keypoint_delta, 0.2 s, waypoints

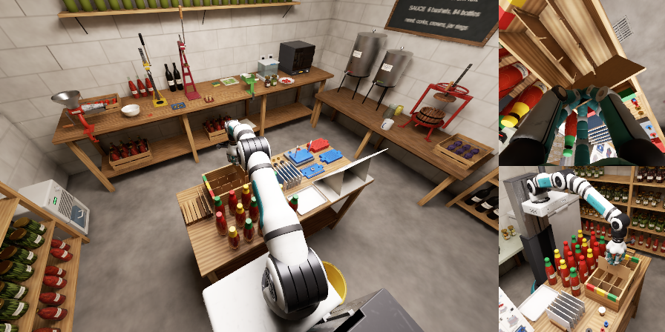R -76 788 796, 5 100 -6, 89 -2 46, 10, tips 0 -9 145, 11 -2 147, 8 13 146, -8 13 146, -11 -2 147. Base. Camera 1010, 0 72 70, 100 0 0

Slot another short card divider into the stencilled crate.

R497504503510500505491500496t500503499i497504498m498496498r502495498l503504497 B500500500
